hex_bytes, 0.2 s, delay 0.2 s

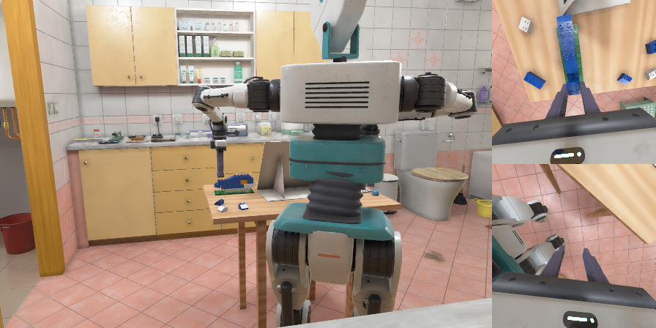R 437 330 1250, 0 100 0, 78 0 63, 46. L -128 373 1667, 0 100 0, 19 0 -98, 30. Base. Camera 475, 0 19 98, 100 1 0

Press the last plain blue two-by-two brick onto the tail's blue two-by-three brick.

800800800800800800A3C7F77F8876800800800FFF800800800
